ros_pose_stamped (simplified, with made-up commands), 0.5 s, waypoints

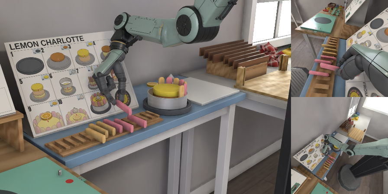R 356 -420 78, -24 32 -92, 95 26 -16, 0, tips 20 43 148, 22 69 150, 8 53 77, -14 50 68. Base. Camera 590 749 486, -26 -91 -32, -96 27 2
pose: {position: {x: 0.3565, y: -0.4199, z: 0.0777}, orientation: {x: -0.608, y: -0.768, z: -0.053, w: 0.195}}
gripper: {position: 0.0000}
thumb: {thumb_x: 0.0198, thumb_y: 0.0435, thumb_z: 0.1480}
index: {index_x: 0.0215, index_y: 0.0693, index_z: 0.1497}
middle: {middle_x: 0.0083, middle_y: 0.0529, middle_z: 0.0768}
ring: {ring_x: -0.0135, ring_y: 0.0505, ring_z: 0.0679}
base: {forward: 0.0000, left: 0.0000, turn_left: 0.000}

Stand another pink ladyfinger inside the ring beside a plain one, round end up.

pose: {position: {x: 0.3298, y: -0.4639, z: 0.1056}, orientation: {x: -0.740, y: -0.646, z: 0.126, w: 0.137}}
gripper: {position: 0.0005}
thumb: {thumb_x: 0.0208, thumb_y: 0.0508, thumb_z: 0.1458}
index: {index_x: 0.0227, index_y: 0.0622, index_z: 0.1471}
middle: {middle_x: 0.0082, middle_y: 0.0530, middle_z: 0.0765}
ring: {ring_x: -0.0135, ring_y: 0.0505, ring_z: 0.0677}
base: {forward: 0.0009, left: 0.0000, turn_left: -0.001}
